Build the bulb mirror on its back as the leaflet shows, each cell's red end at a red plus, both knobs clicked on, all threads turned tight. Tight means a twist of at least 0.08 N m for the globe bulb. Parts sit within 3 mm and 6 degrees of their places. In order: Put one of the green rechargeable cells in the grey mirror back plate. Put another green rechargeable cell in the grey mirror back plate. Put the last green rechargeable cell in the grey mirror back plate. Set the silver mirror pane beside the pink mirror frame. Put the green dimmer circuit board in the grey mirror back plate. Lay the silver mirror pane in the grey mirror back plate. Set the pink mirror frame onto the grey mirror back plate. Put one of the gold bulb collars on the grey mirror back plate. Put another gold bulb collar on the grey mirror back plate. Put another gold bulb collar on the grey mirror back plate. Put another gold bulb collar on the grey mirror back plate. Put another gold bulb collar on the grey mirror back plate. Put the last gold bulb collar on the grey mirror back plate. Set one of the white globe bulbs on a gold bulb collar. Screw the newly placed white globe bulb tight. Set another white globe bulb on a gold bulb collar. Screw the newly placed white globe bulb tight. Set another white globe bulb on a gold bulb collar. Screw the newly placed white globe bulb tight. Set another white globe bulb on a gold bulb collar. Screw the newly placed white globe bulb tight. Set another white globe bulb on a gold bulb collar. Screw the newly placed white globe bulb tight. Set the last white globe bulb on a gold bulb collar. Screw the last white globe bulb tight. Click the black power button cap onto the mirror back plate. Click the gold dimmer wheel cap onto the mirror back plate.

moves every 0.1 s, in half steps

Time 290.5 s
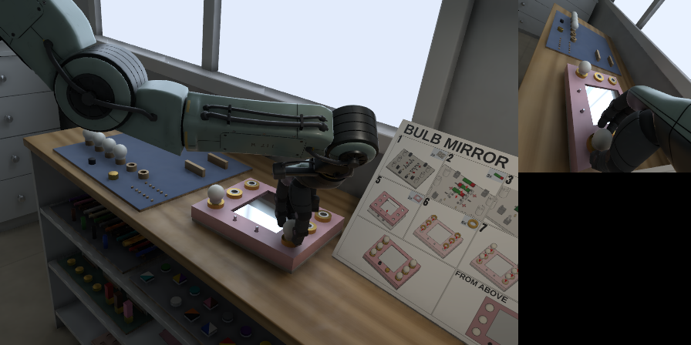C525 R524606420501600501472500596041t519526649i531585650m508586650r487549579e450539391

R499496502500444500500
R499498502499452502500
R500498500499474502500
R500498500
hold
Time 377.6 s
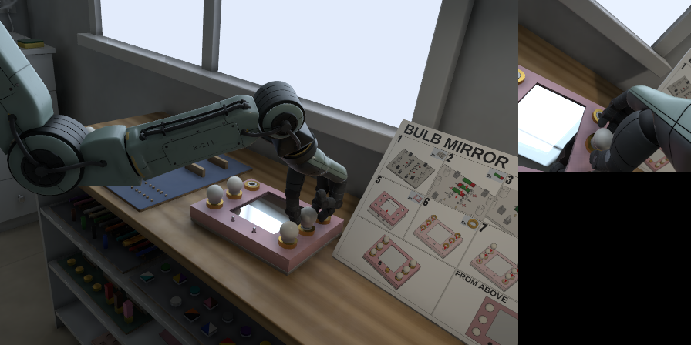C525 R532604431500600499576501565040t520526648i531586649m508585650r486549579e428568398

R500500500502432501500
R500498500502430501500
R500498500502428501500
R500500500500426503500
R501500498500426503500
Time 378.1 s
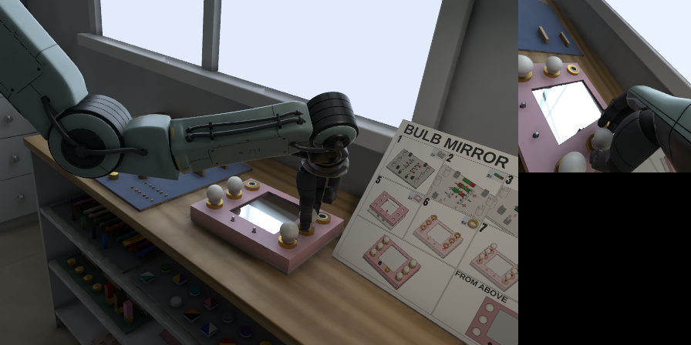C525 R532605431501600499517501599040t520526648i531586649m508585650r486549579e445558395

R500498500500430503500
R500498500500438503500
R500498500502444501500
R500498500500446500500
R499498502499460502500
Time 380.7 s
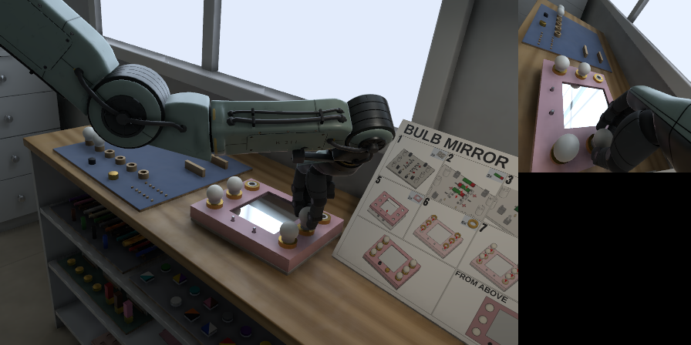C525 R533604431500600499486501599027t519532648i531577650m508578649r486549574e458546396

R500498500501560498500t501510498i499492498m500495498r500501497
R500500500500570500500t501512497m500494498r500501497
R500500500500574500500r500501497
R500498500500574497500r500501497
R500498500500572497500
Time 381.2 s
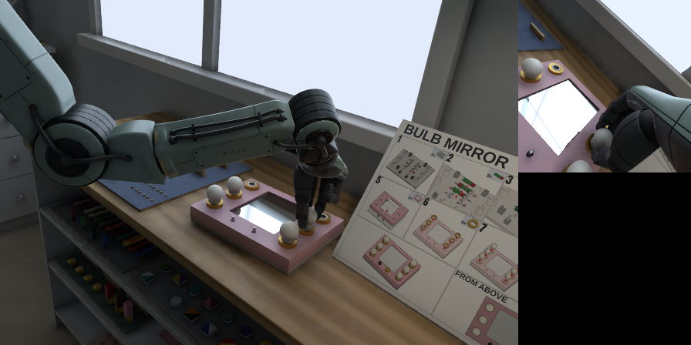C525 R533604431500600499552501585026t519532648i531577650m508578649r486551569e439562395

R500498500501570498500
R500498500500568500500t500511497r500501499
R500498500498564499500
R500498500498564499500
R498498499500564500500
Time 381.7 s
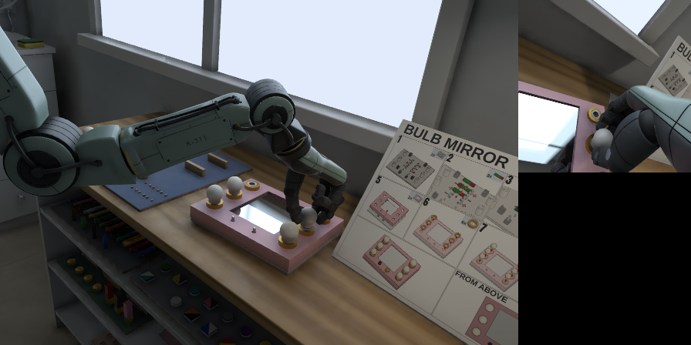C525 R533605431500600500593501536026t519532648i531576650m508577649r486552568e426569399

R498498499500564500500
R498498499498564499500
R498498499498564499500
R498498499498566499500
R498498499500566500500
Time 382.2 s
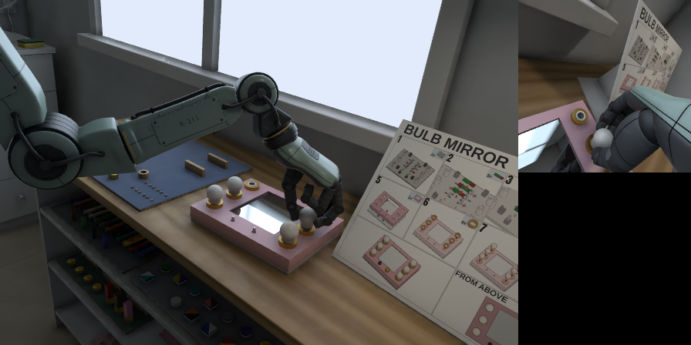C525 R533605431500600500597500474026t519532648i531576650m508578649r486552568e423569405

R498498499500566500500
R497498500499570502500
R499496502499574502500
R500496500497576500500
R498496499497578500500
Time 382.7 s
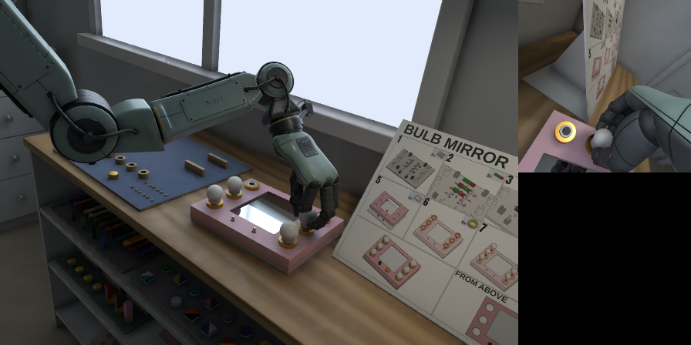C525 R533605431500600500557499418026t519532648i531576650m508577649r486552568e433562415

R497496500500578500500
R497496500500558500500t500505499i499497499m500497499
R497498500t500499500i500499500m500499500
R497498500502504501500i500501500m500501500
Rt500499500m500501500
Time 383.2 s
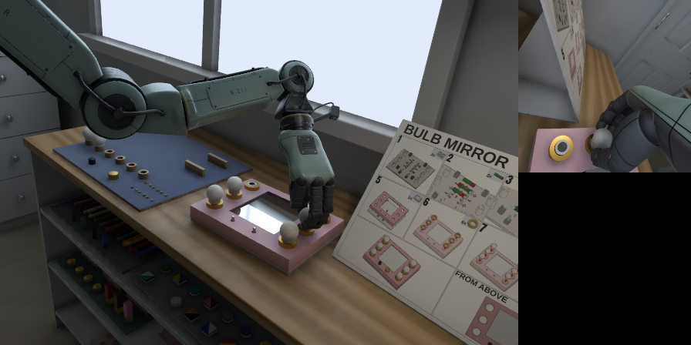C525 R532605431500600500525500403029t519530648i531578650m508578650r486552568e443553421

R500500500i500501500m500501500
Rt500498500i500501500m500502500
Rt500497500i500502500m500503500
Rt500499500i500501500m500501500
Rt500497500i500504500m500504500r500499502
Ri499506500m500504500r500498506
Rt500499500m500504500r500497508
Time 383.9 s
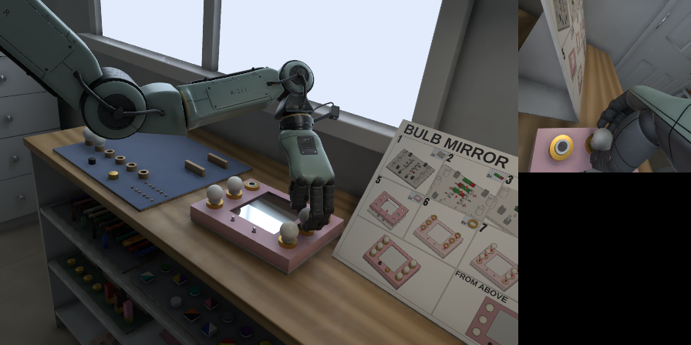C525 R532605431500600500526500403039t519526648i531584650m508584650r486550572e443553421

Rr500498508
Rr500499506
R500500500500492500500
R500500500500462500500r500500502
R500500500500434500500
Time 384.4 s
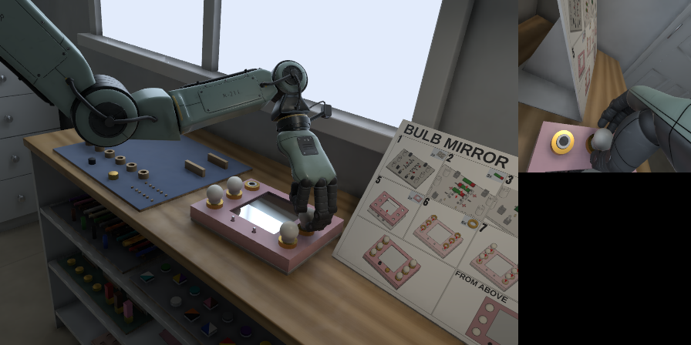C525 R533605431500600500545500411040t519527648i530586650m508585650r486548579e440556420

R498500499500424500500
R498500499498422499500
R500500500498424499500
R500500500501426498500
R498500499503430500500
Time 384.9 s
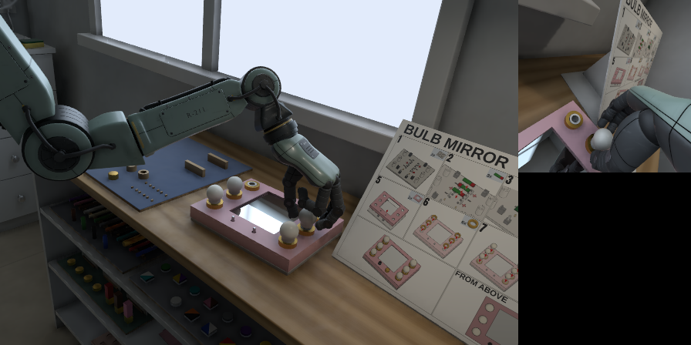C525 R532605431500600499593500463040t519527648i530586650m508585650r486548580e426567409

R498500499501434498500
R500500500501434498500
R500500500502434501500
R500500500502436501500
R500500500503436500500
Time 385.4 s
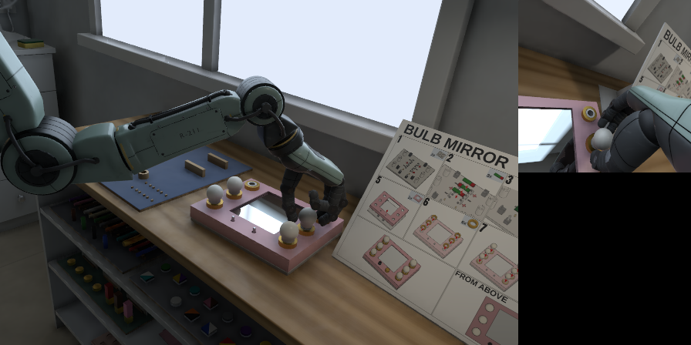C525 R532605431500600499597500525040t519527648i530586650m508585650r486548580e423570401

R500500500503434500500
R501500498502434501500
R501500498502436501500
R500500500502434501500
R500500500502430501500
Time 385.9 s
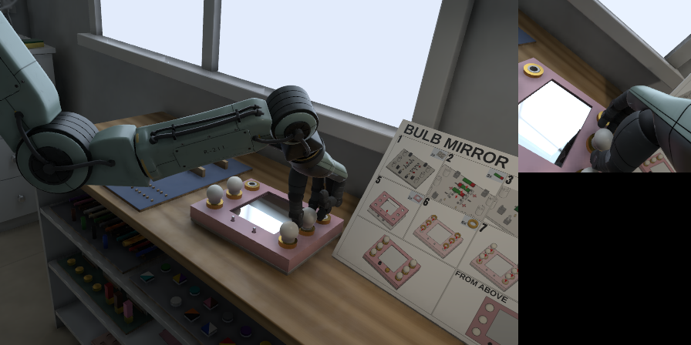C525 R532605431500600499562501578040t519527648i530586650m508585650r486548580e432566397

R501498498502428501500
R500498500502428501500
R500500500500426503500
R500500500500426503500
R500498500502434501500
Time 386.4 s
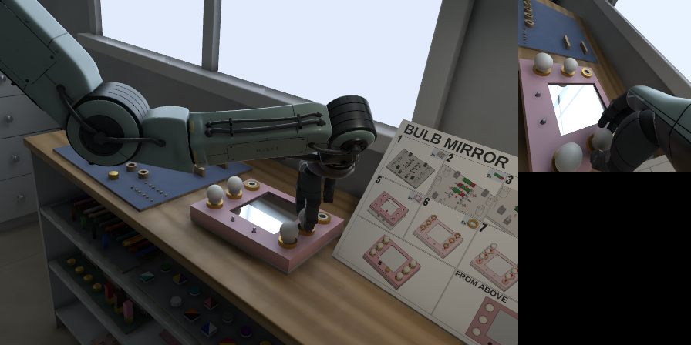C525 R532605431501600500497500600040t519527648i530586650m508585650r486548580e451553395

R500496500500442500500
R500498500499446502500
R500498500499452502500
R500498500499470502500
hold
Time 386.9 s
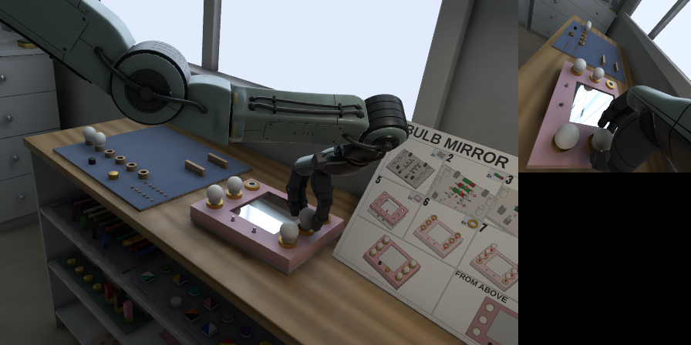C525 R533605431500600499457501590040t519527648i530586650m508585650r486548580e465537398

hold
Ri500497499m500499500
Rt500504500i500494499m500495500
Ri500495500
Ri500496500m500495500
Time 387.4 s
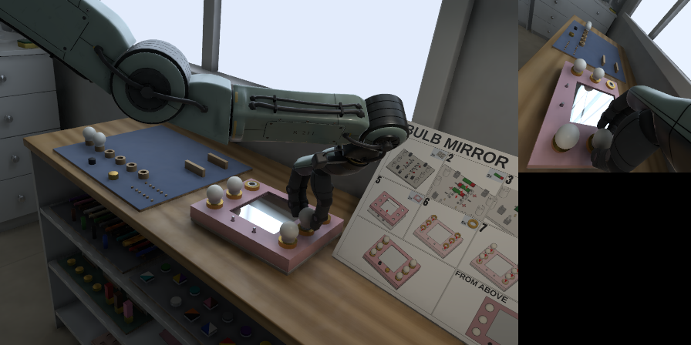C525 R533605431500600499458501591032t519530648i530581650m508581650r486548580e465537398

Rt500503500i500496500m500495500
Ri500495500m500495500
Rt500498500m501500500
Rt500501500i500500499m500499499
Rt501508499i500499499m500497499r500500498
Rt501513498i499496499m500494498r500500496
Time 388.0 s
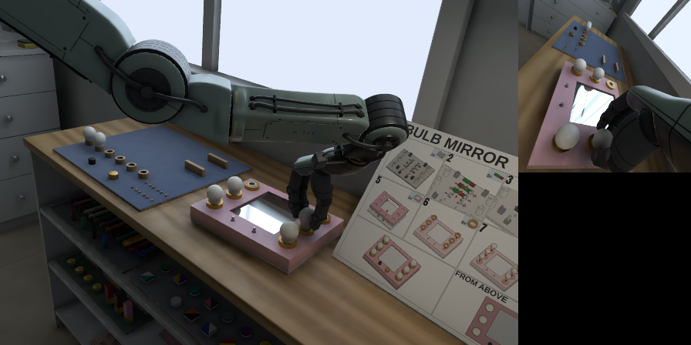C525 R533605431500600499458501591027t519531648i531578649m508578650r486548578e465537398

R500500500500504500500t501509498m500495498
R500500500500522500500t501509498i499494499m500494498r500500496
R499498502501542498500r500500497
R499498502501552498500r500500497
R500500500500556500500t500511498m499493498r500501497
